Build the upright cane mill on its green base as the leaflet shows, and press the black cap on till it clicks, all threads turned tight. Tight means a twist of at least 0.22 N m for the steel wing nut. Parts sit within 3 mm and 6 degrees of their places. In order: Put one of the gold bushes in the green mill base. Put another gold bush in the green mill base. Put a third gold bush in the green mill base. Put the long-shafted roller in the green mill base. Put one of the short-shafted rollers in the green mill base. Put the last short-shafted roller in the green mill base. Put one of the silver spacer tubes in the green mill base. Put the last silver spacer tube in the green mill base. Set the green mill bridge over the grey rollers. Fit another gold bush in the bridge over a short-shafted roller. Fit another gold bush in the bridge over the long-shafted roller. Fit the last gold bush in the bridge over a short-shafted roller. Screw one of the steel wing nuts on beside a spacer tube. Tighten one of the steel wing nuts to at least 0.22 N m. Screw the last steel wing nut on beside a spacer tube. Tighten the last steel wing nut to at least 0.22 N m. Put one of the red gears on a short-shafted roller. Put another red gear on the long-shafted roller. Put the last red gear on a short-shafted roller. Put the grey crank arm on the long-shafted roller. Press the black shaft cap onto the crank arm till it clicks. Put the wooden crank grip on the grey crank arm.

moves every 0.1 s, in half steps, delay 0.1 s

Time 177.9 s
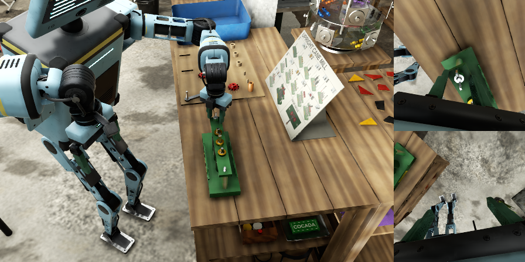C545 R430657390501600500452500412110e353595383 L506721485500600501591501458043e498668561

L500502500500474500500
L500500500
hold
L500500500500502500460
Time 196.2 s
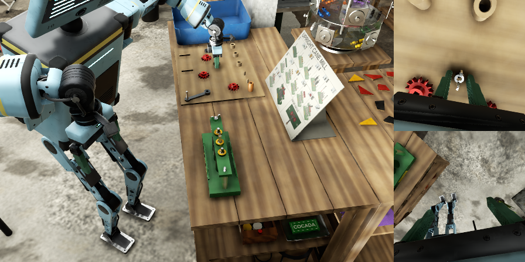C545 R430657390501600500452500412110e353595383 L515750620500600501504501400018e452652630

hold
hold
hold
L501474493e484498508
L501448478500496500500e478498510
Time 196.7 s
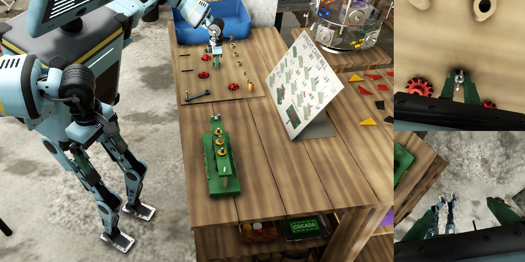C545 R430657390501600500452500412110e353596383 L515748619500600501504501400018e451652631

L502446446499490498500
L501460416500486500500
L504470399498484501500
L504472395498482501500
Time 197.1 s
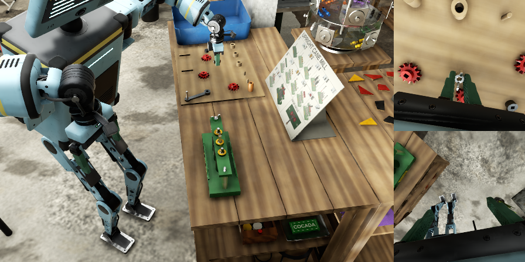C545 R430657390501600500452500412110e353595383 L515739603501600501513501401018e450652631

L502472395498482501500
L502472395501482502500
L504472395501482502500
L505472396500482500500
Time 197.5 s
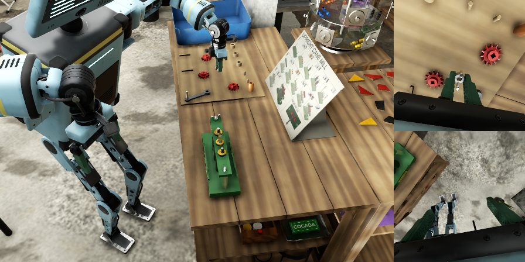C545 R430657390501600500452500412110e353595383 L516733581500600501527501404018e459653626

L503472397498482501500
L502472395498482501500
L502472395500482500500
L504472395500482500500e560504448
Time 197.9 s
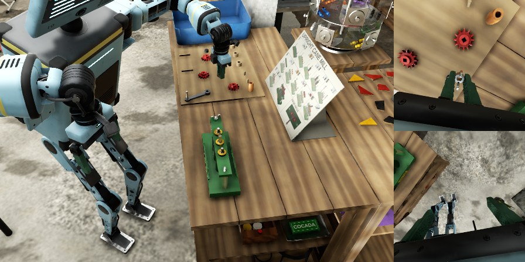C545 R430657390501600500452500412110e353595383 L517727559500600501539501408018e470656618

L505472396498482501500
L503472397498482501500
L500472396500482500500
L503470397500484500500
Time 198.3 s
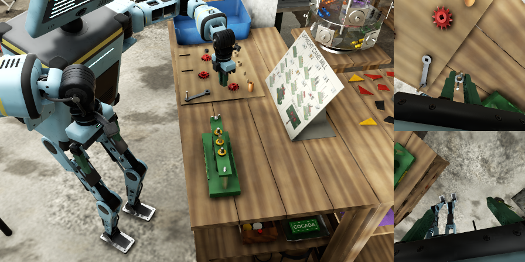C545 R430657390501600500452500412110e353596383 L517720536500600501552501414018e483657605

L503470397500484500500
L504470395500482500500e547492416
L503470397500482500500
L503470397498482501500
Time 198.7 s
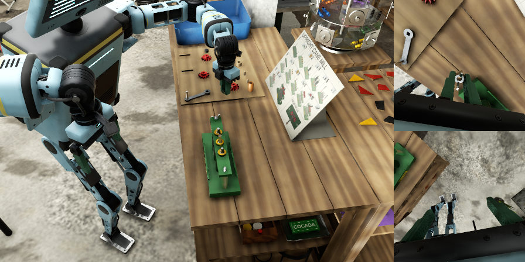C545 R430657390501600500452500412110e353595383 L518714514500600501562501422018e493656587

L503472397498482501500
L503474397499482498500
L502476395499482498500
L503478393500482500500
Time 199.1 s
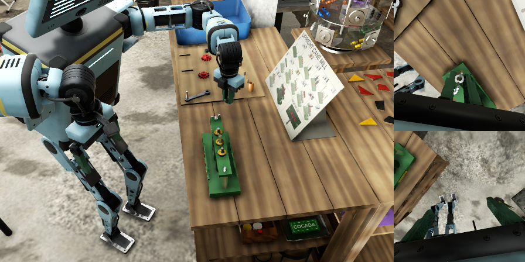C545 R430657390501600500452500412110e353595383 L519708492500600501572501431018e499655566

L504482395500482500500
L504484395500482500500
L503484393499482498500e491484391
L503484397499484498500
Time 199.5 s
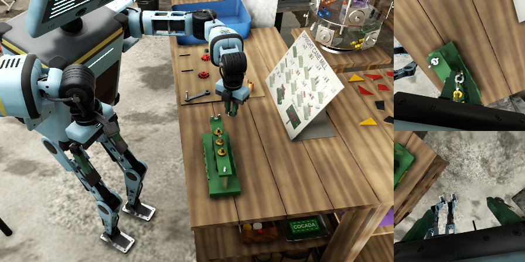C545 R430657390501600500452500412110e353595383 L520705469499600501581501441018e499653543

L502488415499486498500
L501492440497490499500
L501496469497494499500
L502498490500498500500
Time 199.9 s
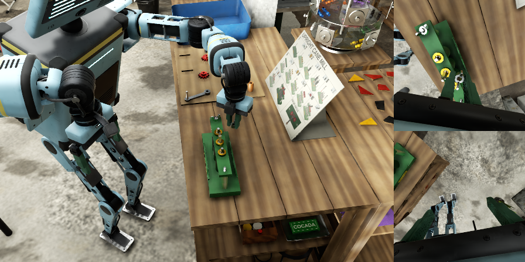C545 R430657390501600500452500412110e353596383 L520703455500600501585501448018e495651529

hold
hold
B500500499
B502497489
B506493472
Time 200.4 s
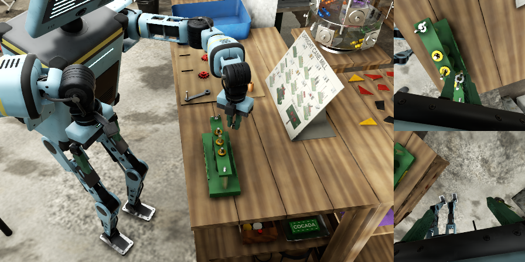C545 R429657389501600500452500412110e352596383 L520703455500600501585501448018e496651526

B509489455
B510486448
B509487452
B507491466
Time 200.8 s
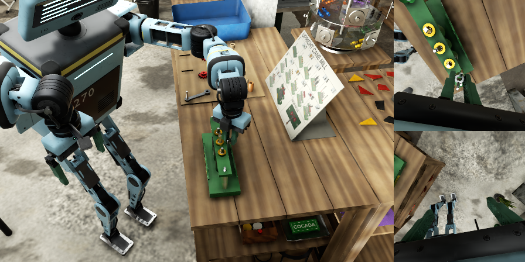C545 R415657377501600500441501420110e335596381 L513703430500600501578501437018e498651503

B503496485
L503500507
hold
hold
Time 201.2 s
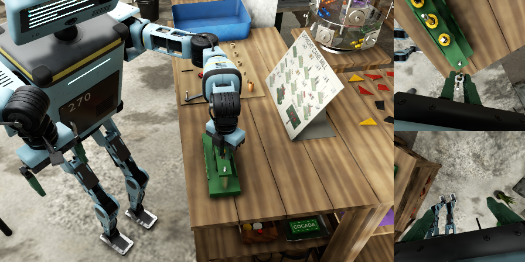C545 R410657374501600500437501422110e332596381 L510703423500600501575501434018e498651499

hold
hold
hold
hold
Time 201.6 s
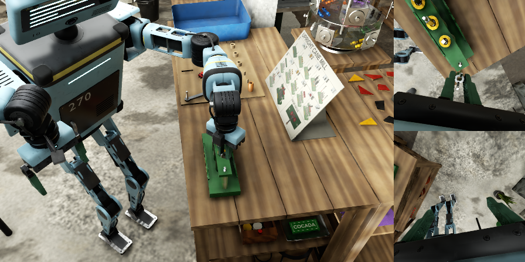C545 R410657374501600500437500422110e332596381 L510703423500600501575501434018e498651499

L500522500
L500542500
L501548502
L501540502
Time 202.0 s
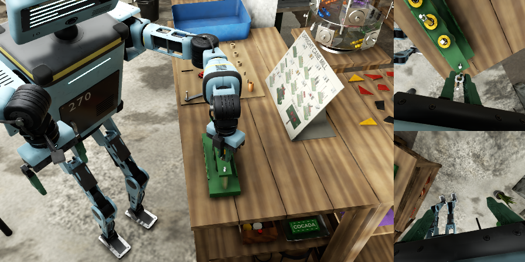C545 R410657374501600500437500422110e332596381 L510708423500600501575501434018e498655499

L500524500
L500508500
hold
hold
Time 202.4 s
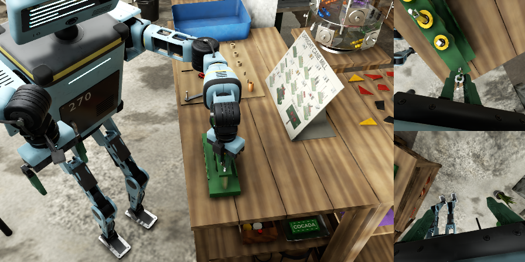C545 R410657374501600500437500422110e332596381 L510713423500600501575501434018e498656499

L502514499
L504528500
L502532499
L502522499
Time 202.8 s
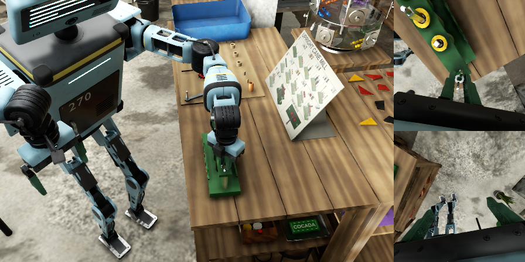C545 R410657374501600500437500422110e333596381 L510717423500600501575501434018e498658499

L500518500
L500516500
L500510500
hold
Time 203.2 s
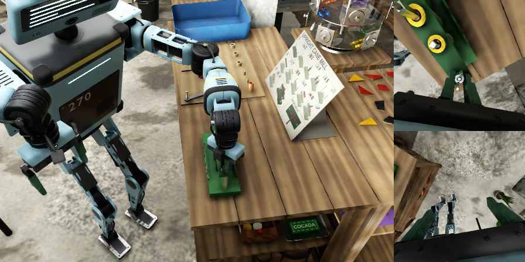C545 R409657374501600500437500422110e332596381 L510720423500600501575501434018e498660499

hold
L500504500498544501500
L500504500498590501500
L500504500499610498500
L500504500499612498500
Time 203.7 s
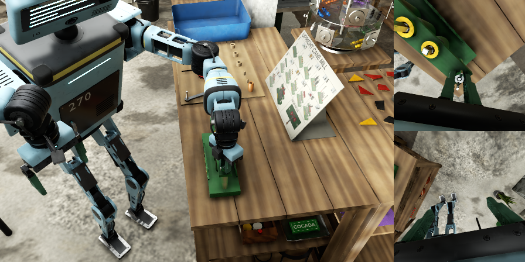C545 R410657374501600500437500422110e333596381 L510720423499600500542501409018e498660499

L500504500500612500500
L500504500500612500500
L500504500500612500500
L500504500502612499500
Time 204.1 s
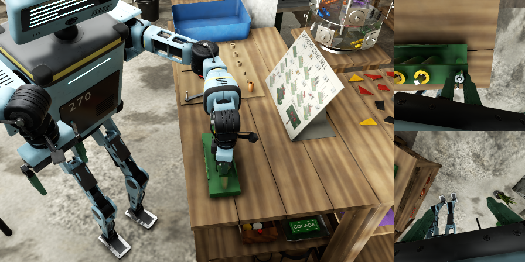C545 R409657374501600500437500422110e333596381 L510720423500600500463500407018e498659499

L500504500502612499500
L500504500500612500500
L501504502500612500500
L501504502500612500500
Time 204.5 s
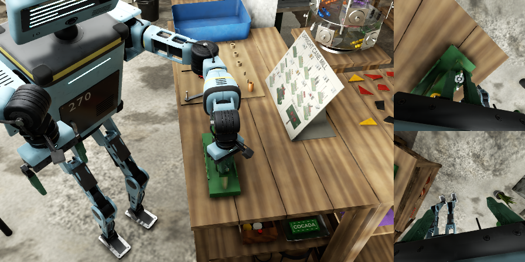C545 R409657374501600500437500422110e332596381 L510720423500600501407500464018e498659499

L501504502500612500500
L501504502502612499500
L501504502502610499500
L501504502500610500500
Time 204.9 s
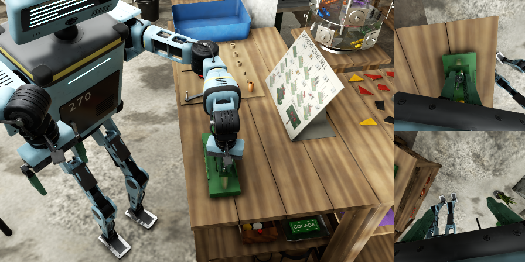C545 R409657374501600500437500422110e332596381 L510720423500600501410500543018e498659499

L503504501500612500500
L503504501500612500500
L503504501499612498500
L503504501499612498500
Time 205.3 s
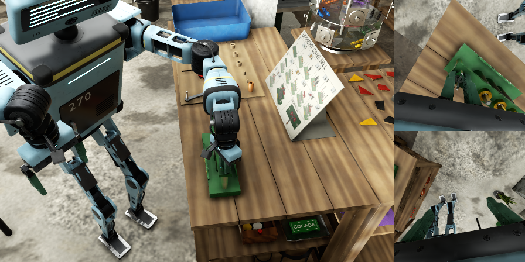C545 R409657374501600500437500422110e332596381 L510720423500600500469500595018e498659499

L503504501502612499500
L502504499502610499500
L502504499500610500500
L502504499500612500500
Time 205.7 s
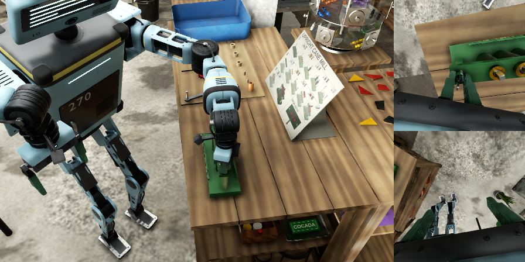C545 R409657374501600500437500422110e333596381 L510720423500600500548500588018e498659499

L502504499499612498500
L502504499499604498500
L502504499500566500500
L502504499500526500500
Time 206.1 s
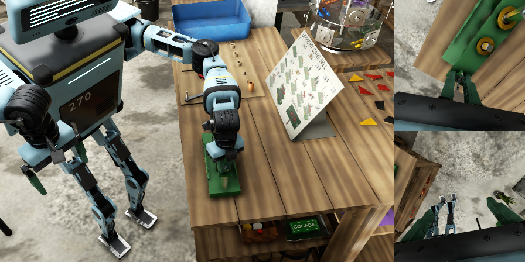C545 R409657374501600500437500422110e332596381 L510720423500600500595500531018e498659499

hold
hold
L502504499500454500526
L502504499500408500500
